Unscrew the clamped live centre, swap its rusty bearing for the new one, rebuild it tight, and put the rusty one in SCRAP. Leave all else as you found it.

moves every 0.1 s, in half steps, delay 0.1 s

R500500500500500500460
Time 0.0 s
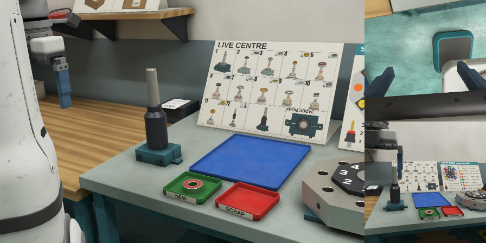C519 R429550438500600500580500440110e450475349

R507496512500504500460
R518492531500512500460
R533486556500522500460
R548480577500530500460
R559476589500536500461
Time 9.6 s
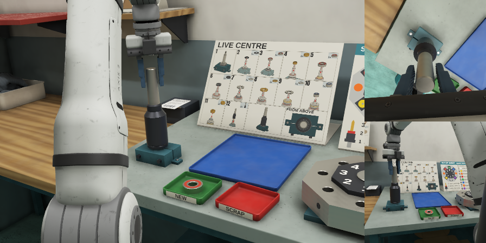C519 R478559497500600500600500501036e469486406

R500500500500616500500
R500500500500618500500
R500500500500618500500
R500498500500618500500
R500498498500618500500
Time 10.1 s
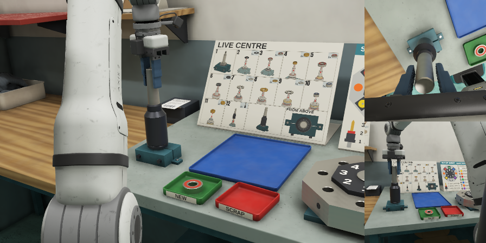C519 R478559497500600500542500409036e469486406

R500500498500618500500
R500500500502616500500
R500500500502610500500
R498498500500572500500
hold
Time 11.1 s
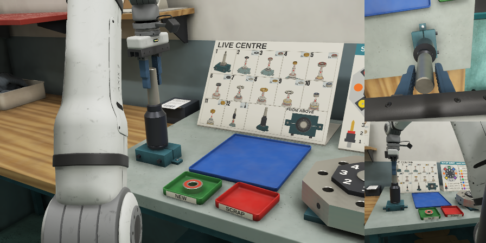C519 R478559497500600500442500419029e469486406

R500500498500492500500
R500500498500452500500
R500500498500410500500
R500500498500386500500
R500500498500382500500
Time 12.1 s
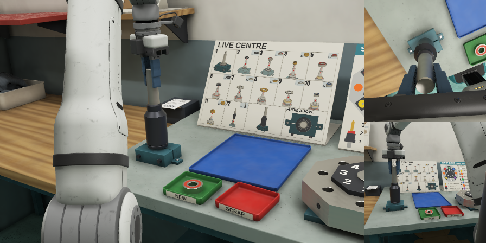C519 R478559497500600500567500426028e469486406

R500500496500382500500
R500500496498380500500
R500500496498380500500
R500500496498382500500
R500500496500382498500
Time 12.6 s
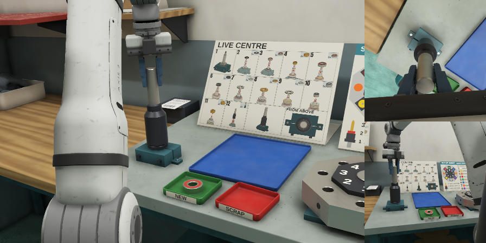C519 R477559497500600500598500521028e469486406

R500500496500382498500
R502500496500380498500
R502500496500380498500
R502500496500382498500
R502500498500382498500
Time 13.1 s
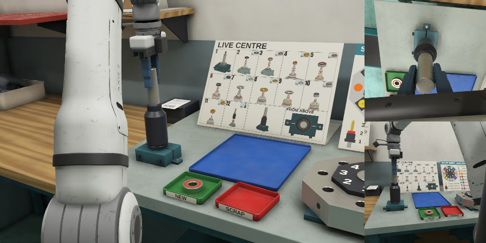C519 R477559497499600500530500595028e469486406

R502500498500380498500
R502500498500380500500
R502500498500382500500
R502500498500382500500
R502500498500388500500
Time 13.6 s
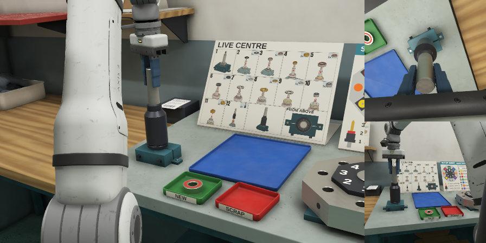C519 R477558497500600500426500567028e469486406

R500500498500428500500
R500500498500470500500
hold
hold
R500500498500500500510
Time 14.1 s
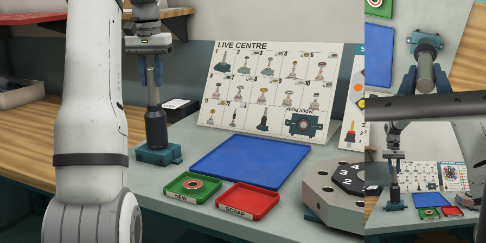C519 R477558497500600500404500530028e469486406

R500500498500500500508
hold
hold
R500500500500508500500
R500500500500546500500
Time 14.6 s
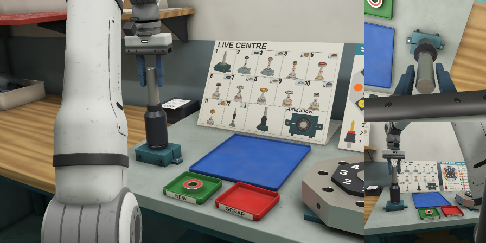C519 R477559497500600500404500530036e469486406

R500500500500590500500
R500500500500612500500
R500498500500616500500
R500498500500618500500
R500500500500618500500
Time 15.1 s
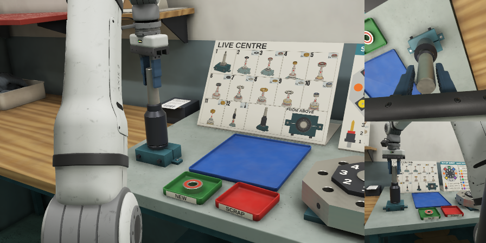C519 R477559497500600500448500586036e469486406

R500500500500618500500
R500500500500618500500
R500500500500618500500
R500500500500618500500
R500500500500616500500
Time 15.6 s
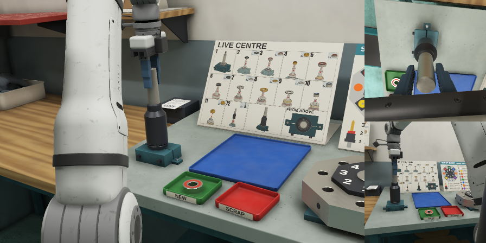C519 R477559497500600500549500587036e469486406

R500498500500616500500
R500500498500618500500
R500500500500618500500
R500500500500618500500
R500500500500618500500
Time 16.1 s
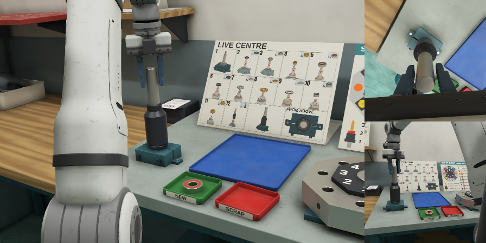C519 R477558497500600500600500491036e469486406

R500500500500618500500
R500498500500616502500
R500500500500616502500
R500500498500618500500
R500500498500618500500
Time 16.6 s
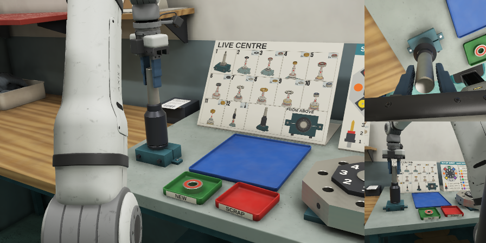C519 R477558497500600500552500414036e469486406

R500498500500618500500
R500498500500618500500
R500500500500610500500
R500500500500570500500
R500500500500528500500
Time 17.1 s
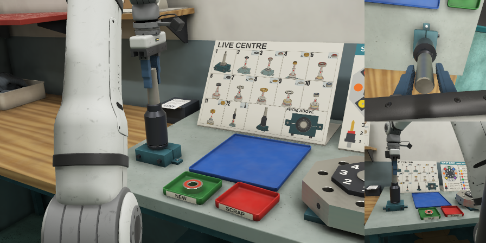C519 R477558497500600500453500412036e469486406

hold
R500500500500500500464
hold
hold
hold
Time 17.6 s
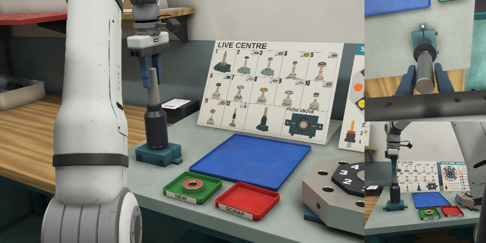C519 R478559497500600500442500419029e469486406

R498500498500492500500
R498500498500454500500
R498498498500410500500
R498498498500386500500
R498498498500382500500
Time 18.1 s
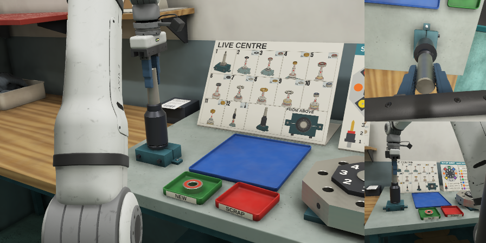C519 R478559497500600500470500405028e469486406

R498498498500382500500
R498498498500382500500
R498498496500380500500
R498498496500380500500
R498498496500382500500
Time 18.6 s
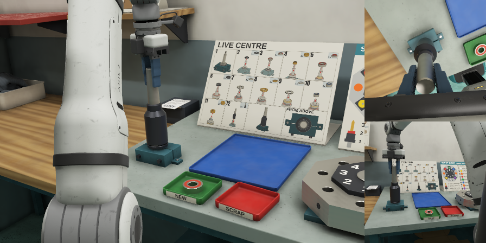C519 R478558497500600500575500433028e469486406

R500498496500382500500
R500498496500380500500
R500498496500380500500
R500498496500382500500
R500498496500382500500
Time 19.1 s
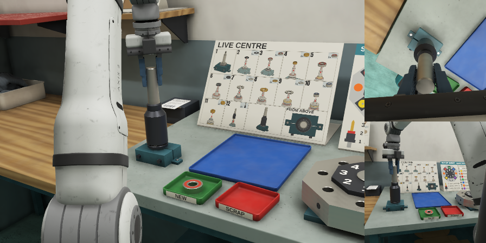C519 R477558498500600500598500521028e469486406

R502498496500382500500
R502498496500380498500
R502498496500380498500
R502498496500382498500
R502498496500382498500
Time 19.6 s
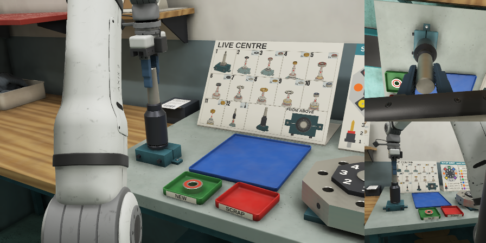C519 R477558497499600500520500598028e469486406

R502498498500382498500
R502498498500380498500
R502498498500380500500
R502498498500382500500
R502498498500390500500
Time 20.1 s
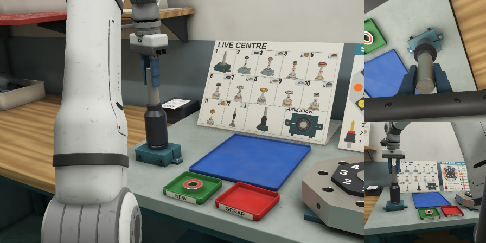C519 R477558497500600500432500574028e469486406

R502498500500430500500
R502500500500472500500
hold
hold
R500500500500500500510
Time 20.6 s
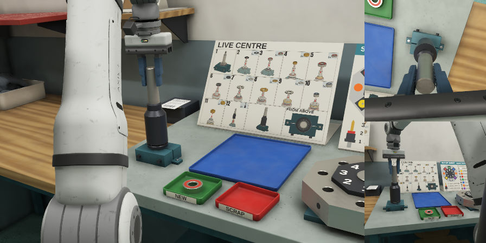C519 R477558497500600500404500530028e469486406

R500500500500500500508
hold
hold
R500498500500508500500
R500498500500546500500
R500500500500586500500
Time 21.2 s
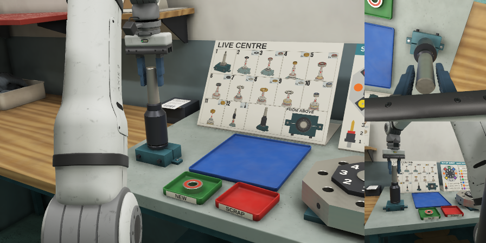C519 R477558497500600500406500534036e469486406

R500500498500608500500
R500500498500614500500
R500498500500614500500
R500500500500614500500
R500500500500614500500
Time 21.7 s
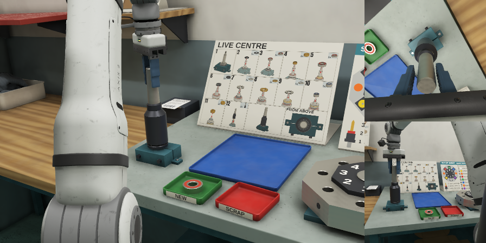C519 R477558497500600500465500594036e469486406

R500500500500614500500
R500500500500614500500
R500500500500614500500
R500500500500614500500
R500500500500614500500
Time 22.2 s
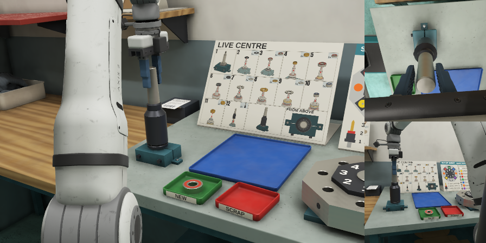C519 R477558497500600500561500579036e469486406

R500500500500614500500
R500500500500614500500
R500498500500614500500
R500498500500614500500
R500500500500614500500
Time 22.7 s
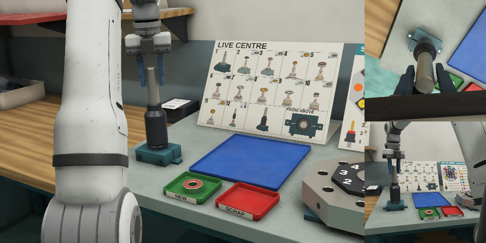C519 R478558497500600500598500479036e469486406

R500500498500614502500
R500500500500614502500
R500498500500614500500
R500500500500614500500
R498500500500614500500
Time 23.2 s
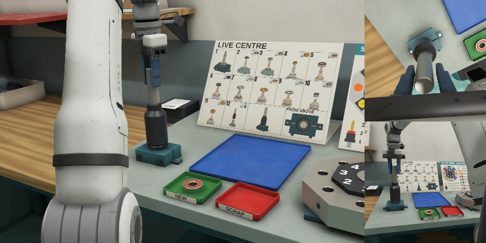C519 R478558497500600500534500406036e469486406

R500500498500614500500
R500500500500608500500
R500500500500570500500
R500498500500528500500
hold
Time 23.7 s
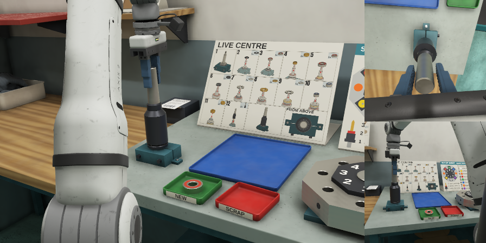C519 R477558497500600500455500411036e469486406

R500498500500500500464
R500500500
hold
hold
hold
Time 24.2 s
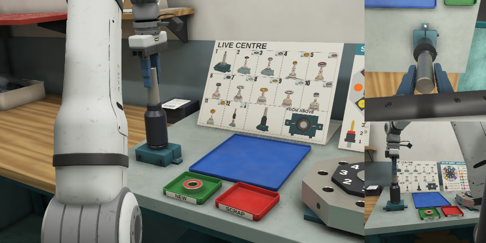C519 R478558497500600500454500411028e469486406

hold
R500500498500492500500
R500500498500454500500
R500500498500412500500
R500500498500390500500
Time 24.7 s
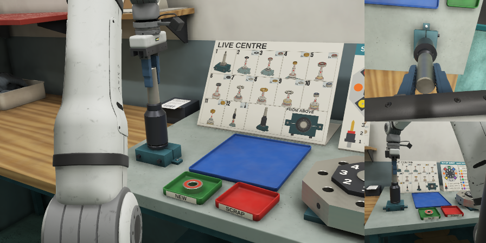C519 R478558497500600500465500406028e469486406

R500500498500386500500
R500500498500384500500
R500500498500384500500
R500500496500384500500
R500500496500386500500
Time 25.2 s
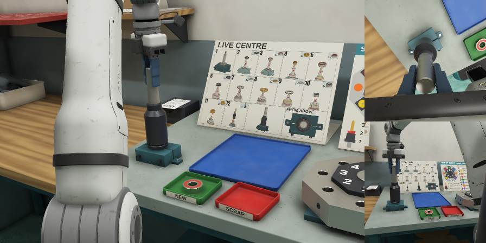C519 R478558497500600500560500420028e469486406

R500500496500384500500
R500500496500384500500
R500500496500384500500
R500500496500386500500
R500500496498384500500
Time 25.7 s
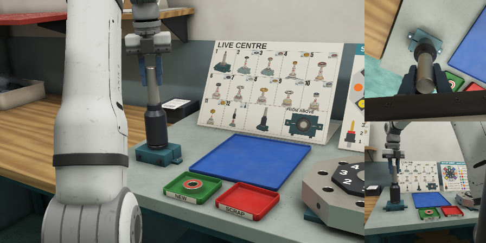C519 R477558497500600500600500509028e469486406

R500500496498384500500
R500500496500384498500
R500500496500386498500
R502500496500386498500
R502500498500384498500
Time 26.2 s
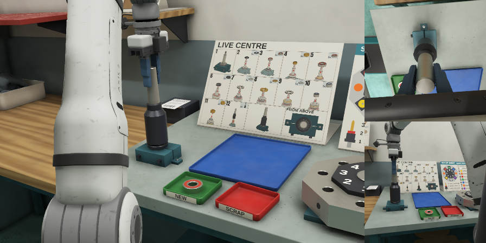C519 R477558497500600500536500593028e469486406

R502500498500384498500
R502500498500384498500
R502500498500384500500
R502500498500384500500
R502500498500384500500
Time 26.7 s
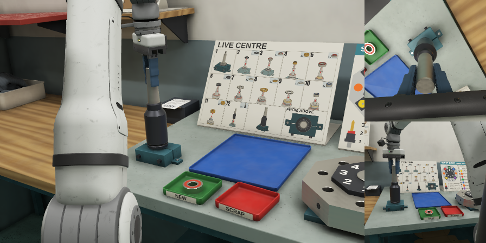C519 R477558497500600500439500580028e469486406

R500498498500392500500
R500488498500430500500
R500480500
R500478498
R500482498
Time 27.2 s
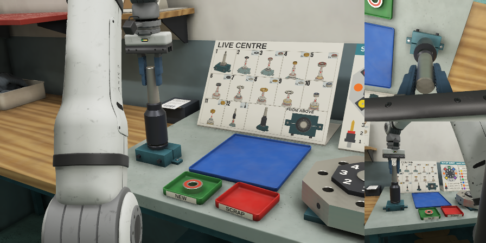C519 R477557497500600499405500530028e469486406

hold
R500482500
hold
hold
R500478498500508500500
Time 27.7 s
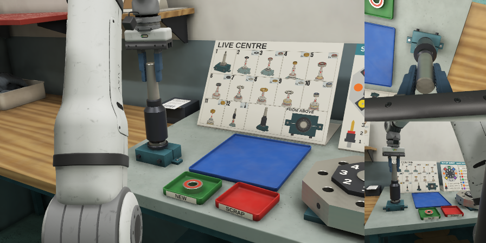C519 R477555497500600500405500530028e469486406

R500464498500516500500
R500452498502522500500
R500450498502526500500
R500446500502528500500
R500446500500528500500
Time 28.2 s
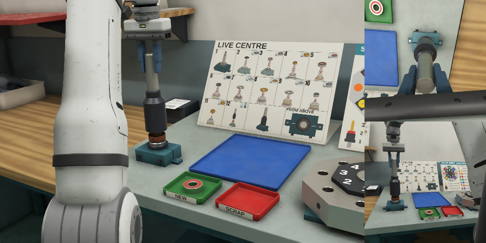C519 R477548497500600500410500544028e469485405

R500446498500528500500
R500448498500528500500
R500448500502528498500
R500446500502528498500
R504450498502528500500
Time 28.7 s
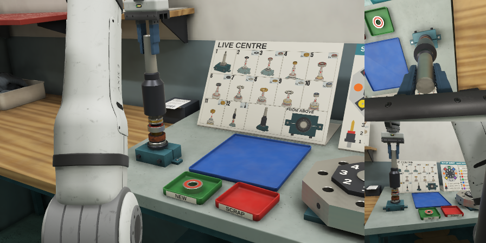C519 R478536497500600499424500565028e469485405

R516456497500530502500
R544470498500534500500
R572482496500536498500
R588496495502538498500
R592504493502540500500
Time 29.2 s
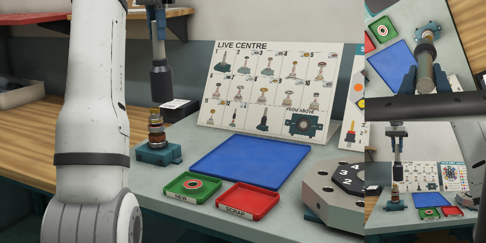C519 R486529497500600500446500584028e472486407

R588514495500540500500
R588522495500540500500
R586528495500540500500
R586528491500542500500
R586528493500540500500
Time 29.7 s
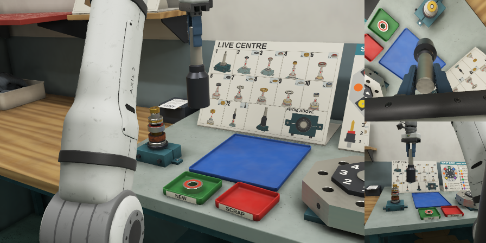C519 R509535496500600500479500598028e480488408

R586528493500540500500
R586528495500540500500
R584528493500540500500
R584528493500540500500
R586528493500540500500
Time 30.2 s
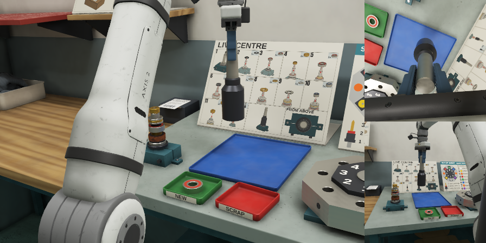C519 R533546495500600500519500598028e492494413

R586528493500540500500
R586528495500540500500
R584528495500540500500
R582530495500540500500
R574538494500536500500
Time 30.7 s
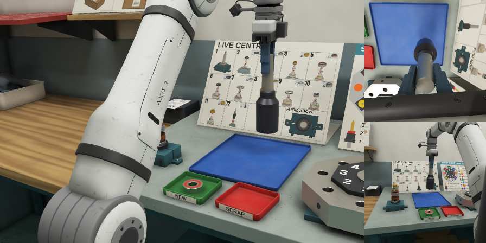C519 R556556494500600500553500585028e505503418

R562544495500530500500
R536548494500518500500
R512544497
R496528496
R496512498
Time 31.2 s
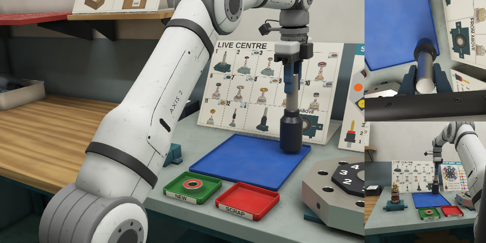C519 R567569494500600500567500574028e510508420

R498500498
hold
hold
R500508498500500500514
hold
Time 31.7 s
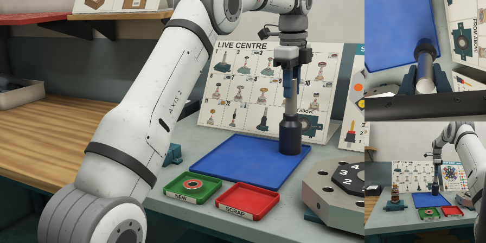C519 R567570494500600501567500574028e510508420

R500508498
hold
hold
hold
R500494500498504500500
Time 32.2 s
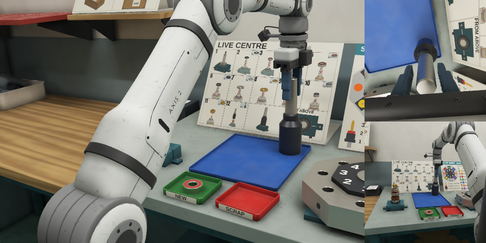C519 R567571494500600500567500574042e510508420

R500482500500512500500
R498466500500520500500
R500456500500528500500
R500450500500530500500
R500452500500532500500
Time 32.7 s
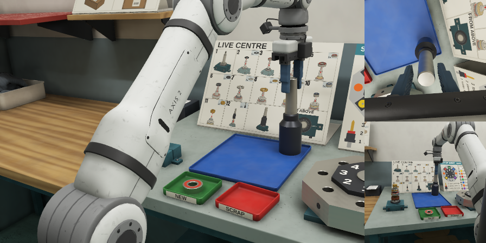C519 R567564494500600500578500562042e510508420

R494454500500532500497
R482462501500532500500
R462472502500534500500
R442484501500538500500
R430494502500538500500
